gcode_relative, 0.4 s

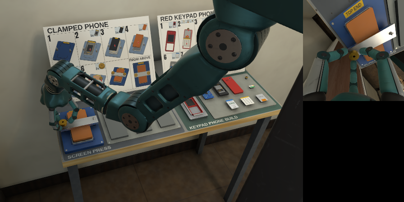R 556 135 47, -9 -1 -100, -99 -12 9, 36, tips 0 -26 152, 23 13 152, -23 13 153. Base. Camera -151 439 818, 51 -54 -67, -68 -73 7

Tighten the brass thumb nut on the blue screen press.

G91 G1 X0.0 Y-0.9 Z-0.2 A-0.1 B-0.1 C-3.8 S24.1
M100 (thumb) 0.0 5.2 -0.1
M100 (index) -5.7 -3.0 0.1
M100 (middle) 7.4 -4.1 0.0
